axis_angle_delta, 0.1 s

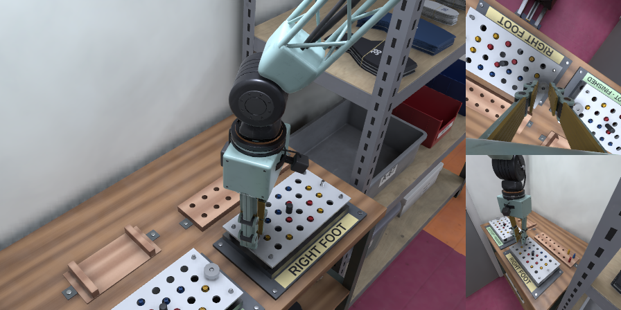R 629 583 936, 0 0 -100, -59 81 0, 27. Base. Camera 153 950 1688, 61 -41 -68, -54 -84 1

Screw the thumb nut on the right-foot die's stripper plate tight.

position: -0.1 0.0 -0.1; rotation: 0.00 0.00 -1.00 6.5; gripper: 2.2
base: 0.0 0.0 0.0
